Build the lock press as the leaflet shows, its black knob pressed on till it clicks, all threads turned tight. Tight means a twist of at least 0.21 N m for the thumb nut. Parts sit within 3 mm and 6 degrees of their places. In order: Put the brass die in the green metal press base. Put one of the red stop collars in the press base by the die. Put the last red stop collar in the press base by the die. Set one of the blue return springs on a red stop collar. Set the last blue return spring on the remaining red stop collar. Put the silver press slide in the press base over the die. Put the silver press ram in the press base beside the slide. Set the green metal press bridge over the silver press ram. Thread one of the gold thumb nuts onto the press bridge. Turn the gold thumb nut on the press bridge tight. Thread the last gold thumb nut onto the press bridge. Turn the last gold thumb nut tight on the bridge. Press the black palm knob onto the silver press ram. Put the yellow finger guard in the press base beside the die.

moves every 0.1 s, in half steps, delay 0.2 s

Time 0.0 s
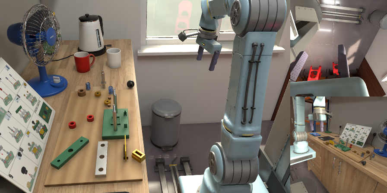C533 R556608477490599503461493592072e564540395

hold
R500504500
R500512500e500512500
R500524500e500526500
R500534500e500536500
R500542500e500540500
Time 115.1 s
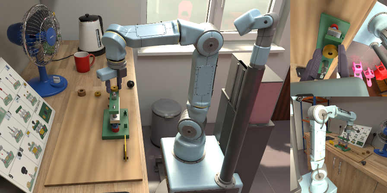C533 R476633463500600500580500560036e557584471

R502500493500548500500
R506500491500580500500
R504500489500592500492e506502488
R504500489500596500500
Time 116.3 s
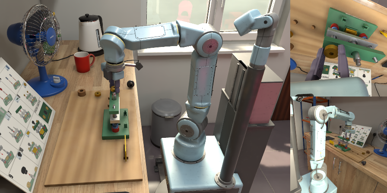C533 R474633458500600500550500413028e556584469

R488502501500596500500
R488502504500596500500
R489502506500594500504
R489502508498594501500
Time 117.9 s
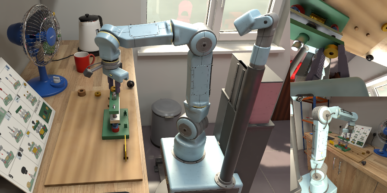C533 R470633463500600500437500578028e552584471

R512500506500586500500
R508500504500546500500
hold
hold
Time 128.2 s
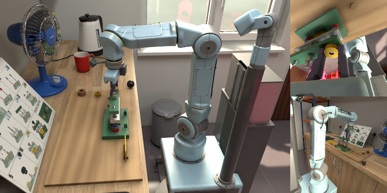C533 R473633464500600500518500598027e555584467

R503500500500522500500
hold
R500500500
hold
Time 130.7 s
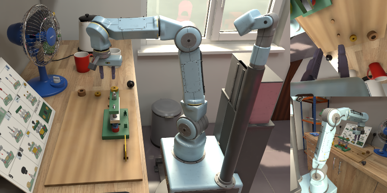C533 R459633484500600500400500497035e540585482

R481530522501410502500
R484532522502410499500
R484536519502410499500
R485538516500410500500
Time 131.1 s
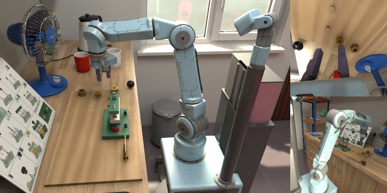C533 R454639490500600500426500433035e536587489

R488538517500408500500e486510535
R489538516500412500500e488512537
R491540512501430502500e488510531
R493540508501448502500e491508524
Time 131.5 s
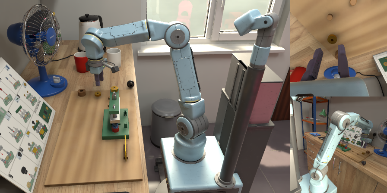C533 R451647494501600500486500401035e532589496

R496526505500470500500
R498510501500490500500
R500502500500498500500
hold
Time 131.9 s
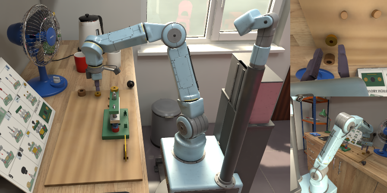C533 R449655496500600500527500404035e530591502

hold
hold
R499508498500500500507
R500516497
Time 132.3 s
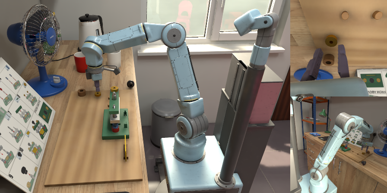C533 R449655496500600500528500404035e530591502

R502518499
R502520499
R500524500
R500528503
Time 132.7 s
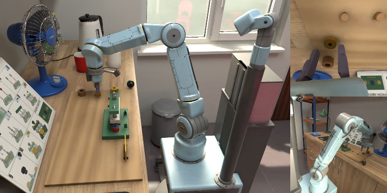C533 R450658495500600500529500404042e529591502

R499524506
R499516506
hold
hold
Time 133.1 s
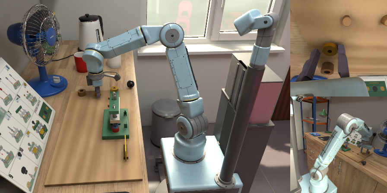C533 R449663496500600500528500404042e528592504

hold
R498500501500500500482
hold
hold
hold
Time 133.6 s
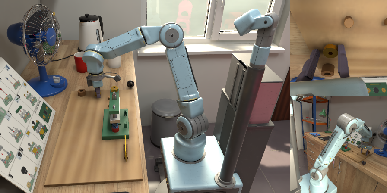C533 R449664496500600500528500404042e528592504

hold
hold
hold
R502500499500500500490
hold
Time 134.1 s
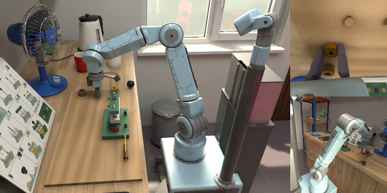C533 R449664496500600500528500404029e528592504

R500500500
hold
hold
hold
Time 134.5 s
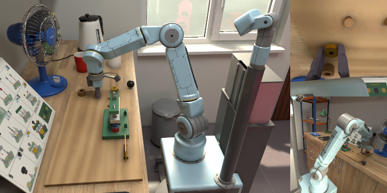C533 R449664496500600500528500404028e528592504

R506468491500480500500
R510434480500458500500
R516414468501440502500
R518410461500428500500e527488480
R522410453500422500500
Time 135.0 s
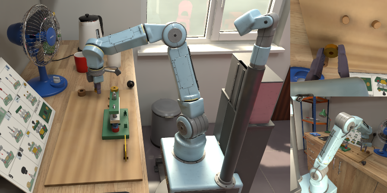C533 R451655493500600500548500412028e530591502

R523418450499422498500
R529424438499420498500
R532434433500420500500e520492473
R536444425500420500500e521492474
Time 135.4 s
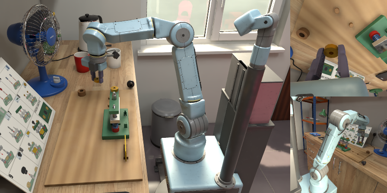C533 R456636483500600500589500454028e536588496

R537452420500422500500e518492474
R541458414500422500500e514494479
R541464414502422499500
R541470414499422498500
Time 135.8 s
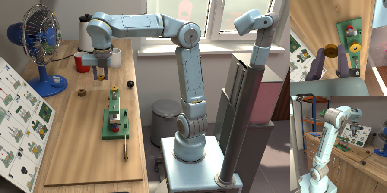C533 R464623466499600500599501513028e541586490

R541480412499422498500
R540508417500422500500
R535534424500426500500
R526546448499444498500
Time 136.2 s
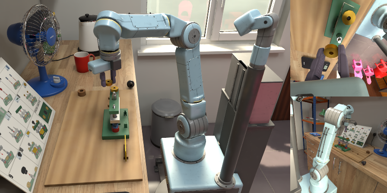C533 R473618446500600500574500567028e541586488

R514548469499464498500
R506532488498482501500
R501514494498494501500
hold
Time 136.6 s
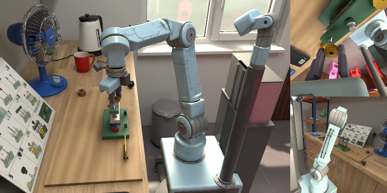C533 R478628436500600500544500590028e536587492

hold
hold
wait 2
R495500504
R491500504
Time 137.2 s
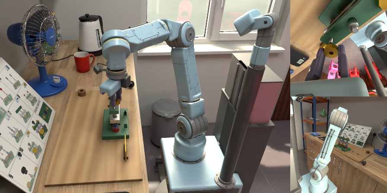C533 R478628436500600500543500590028e536588493

R490502503
R493506500
hold
hold
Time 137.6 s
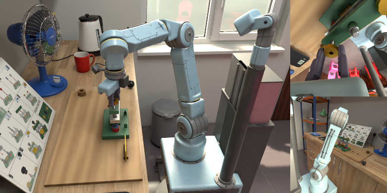C533 R476629437500600500543500590028e535588492

hold
R500502500
R500506500
R500510500
R500510500
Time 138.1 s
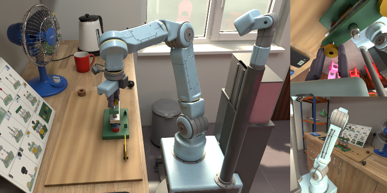C533 R476630437500600500543500590028e535588492

R500510500e505498496
R500510500
R500506500
R500500500
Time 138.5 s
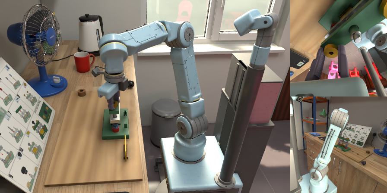C533 R476632437500600499543501590028e535588493

hold
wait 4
R505500496500546500500
R508502491500594500500
R509502488500610500500e551484434
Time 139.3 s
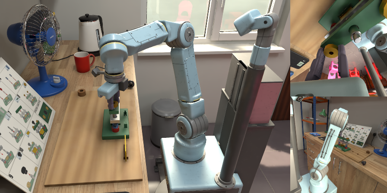C533 R476632437500600499547500588028e535588492

R505502486500610500500
R502504486500608500500
R499504486500606500500
R495504486500606500500
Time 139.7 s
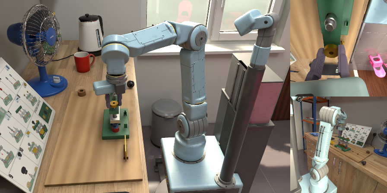C533 R478632435500600500594500535028e545585481

R492504486500606500500
R489504488500606500500
R487504490500610500500e510502453
R484504492500610500500
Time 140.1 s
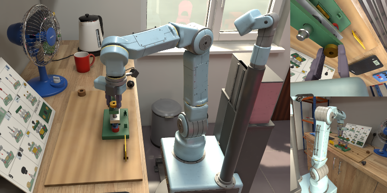C533 R478632432500600500585500447028e548584473

R482504496500610500500
R482504499500610500500e510508440
R482504503500610503500e509512436
R482504506501610502500e511518422
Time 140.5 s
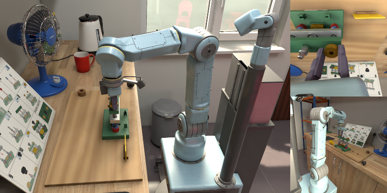C533 R475632430501600500517500402028e550585461

R484504509500610500500
R487504512500610500500
R488504514501606502500
R491504512501574502500
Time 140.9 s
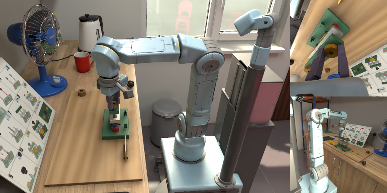C533 R472632431501600500438500421028e552589445

R495504506501528502500
hold
hold
R498500501500500500500
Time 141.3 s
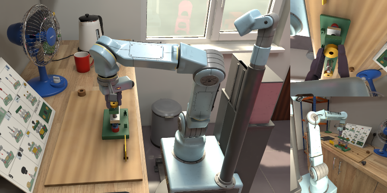C533 R472632432500600500411500455028e552594433

hold
hold
hold
R500500500500500500500
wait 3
R498502501500498500510
R498504501501488502508
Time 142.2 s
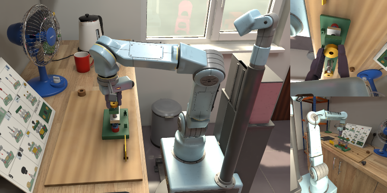C533 R472632432501600500410500456028e552594432

R499504496501448502500
R506502488500408500500
R512498489499390498500
R514498489500384500500
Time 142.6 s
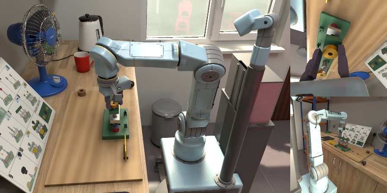C533 R472632431500600500426500433037e552592436

R515500494500384500500
R516500498500386500500
R517500502500384500500
R518500507500386500500
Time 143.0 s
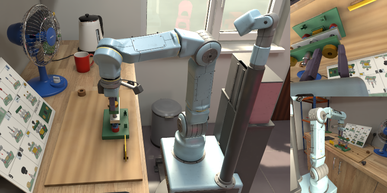C533 R475632429500600500505500400037e551586456

R514500509500386500500
R511498514500386500500
R506498515500386500500e486500551
R505500516500390500500e485502546
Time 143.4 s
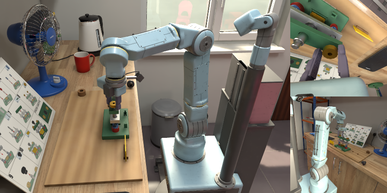C533 R478632431500600500573500432037e548584471

R502500516500390500500e477506552
R498500517500390500500e464510559
R494500515500388500500e454514562
R491500514500386500500e445520564
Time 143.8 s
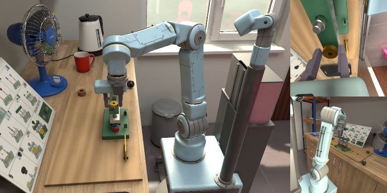C533 R479632435500600500598500522037e544585483

R487500510500386500500e441522554
R486498505500390500500
R488500501500424500500
R496500501500470500500
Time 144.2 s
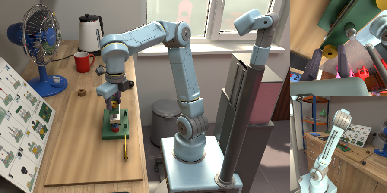C533 R477632437500600500546500589037e532589496

hold
R498500501500500500500
hold
R500500500500502500488
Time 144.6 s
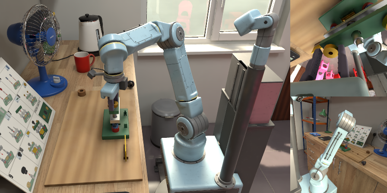C533 R475632437500600500524500597037e527591499

R506500498500534500500
R509500496500576500500
R512500493500602500500
R511502492500614500491
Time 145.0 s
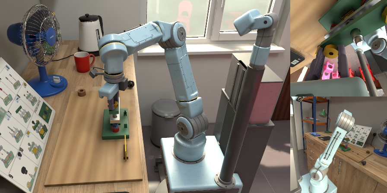C533 R476632437500600500541500591029e528591498

R509502488500614500500e560480433
R505502486500614500500e555484426
R502502486500614500500e542490433
R499502486500612500500e530494443
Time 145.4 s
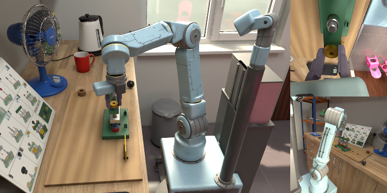C533 R478632435500600500595500530028e540586487

R495502486500610500500
R493502488500610500500
R489502488500612500500
R487502490500614500500e513502440
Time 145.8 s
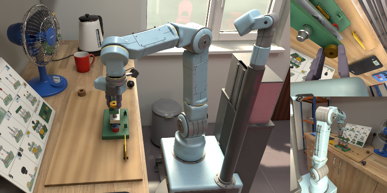C533 R478632432500600500585500448028e547585474

R485502494500614500500e512506439
R483502498500612500500e513510430
R483502500500612500500
R482502503500612500500
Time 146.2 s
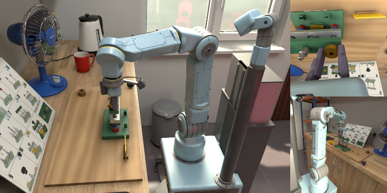C533 R475632430500600500515500401028e550585462

R485502506501612502500
R486502511501612502500
R489502508501588502500
R494502505501542502500
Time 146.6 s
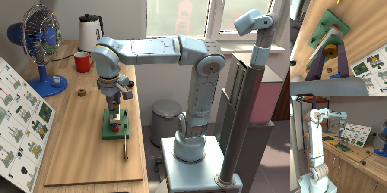C533 R473632431500600500435500424028e553590443

hold
R497502502
hold
R500500500500500500500
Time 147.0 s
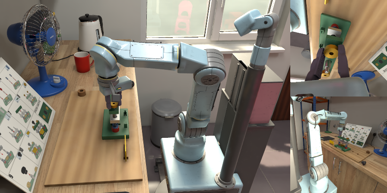C533 R472632431500600500415500447028e552593433

hold
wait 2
R498502501500496500510
R497502500500488500508
R499502496500450500500
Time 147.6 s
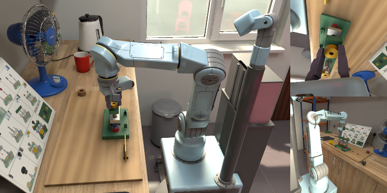C533 R472632431500600500415500447028e553594433

R508500491500408500500
R513498490500388500500
R514500492500384500500
R515500496500384500500
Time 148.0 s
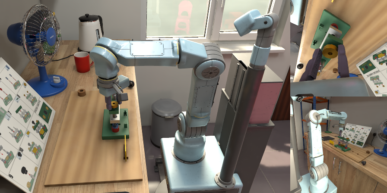C533 R472633430500600500441500420037e553590442

R517500500500386500500
R518500504500384500500
R516500508500384500500
R511500512500384500500
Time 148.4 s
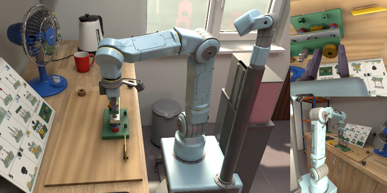C533 R476633429500600500525500403037e551585461

R510500513500384500500e485500556
R506498515500388500500
R503498518500390500500
R499500518500388500500e466508561
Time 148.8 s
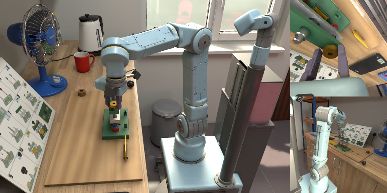C533 R478633432500600500591500459037e547585476

R496500518500386500500e458512561
R494500515500384500500e447518562
R488500514500384500500
R486500508500388500500
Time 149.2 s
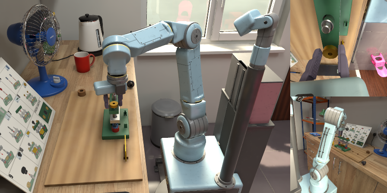C533 R479632435500600500591500542037e540586489

R485500504500392500500
R490500500500426500500
R497500500500472500500
hold
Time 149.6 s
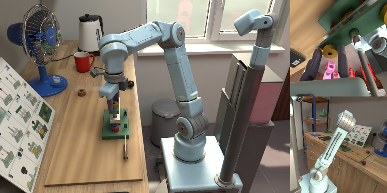C533 R475632437500600500527500596037e526592500

hold
R505500496500546500488
R511500494500590500500
R514500492500608500500
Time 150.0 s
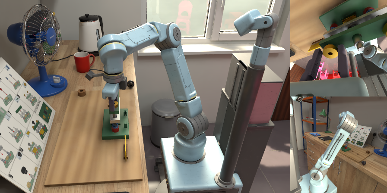C533 R475633437500600499514501599037e524593501

R511502492500614500500e562474443
R509502488500616500500e564476432
R506502488500616500500e557480430
R502502486500614500490e546486431
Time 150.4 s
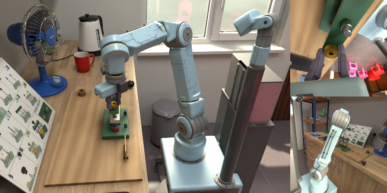C533 R477632436500600500579500561029e536588492

R499502486500612500500e533494438
R495502486500612500500
R493502488500610500500
R490502490500610500500
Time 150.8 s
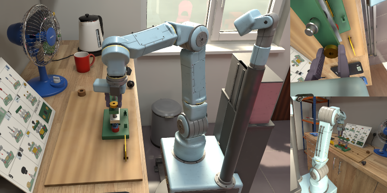C533 R478632433500600500598500478029e546585478

R488502491500614500500e514502439
R485502494500616500500e514504432
R483502498500616500500e515510424
R483502500500616500500e514516415
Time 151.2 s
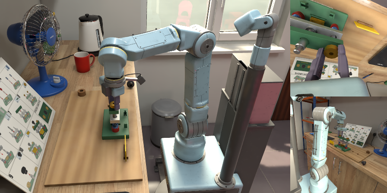C533 R477632430500600500548500412029e550585466

R484502505500616500500
R483504508500618500500
R486502511500616500500
R490502510501584502500
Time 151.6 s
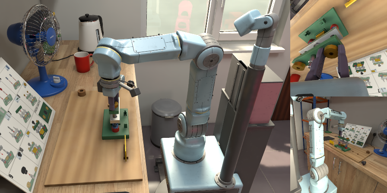C533 R473632430501600500462500407029e553588448

R495502506501538502500
hold
hold
R500500500500500500500
